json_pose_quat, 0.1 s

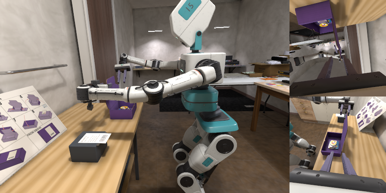R 594 -192 999, -3 71 -70, 100 0 -5, 34. L 612 121 1033, -5 -100 -6, 100 -5 2, 41. Base. Camera 302 1004 1206, 9 -96 -27, -100 -8 -4
{"right": {"position": [0.594, -0.192, 0.999], "rotation": [0.288, -0.661, -0.644, -0.256], "gripper": 0.034}, "left": {"position": [0.612, 0.121, 1.033], "rotation": [0.477, 0.533, 0.497, -0.491], "gripper": 0.041}, "base": [0.000, 0.000, 0.000]}

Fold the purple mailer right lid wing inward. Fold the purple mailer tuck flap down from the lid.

{"left": {"position": [0.624, 0.119, 1.038], "rotation": [0.493, 0.493, 0.506, -0.507]}}
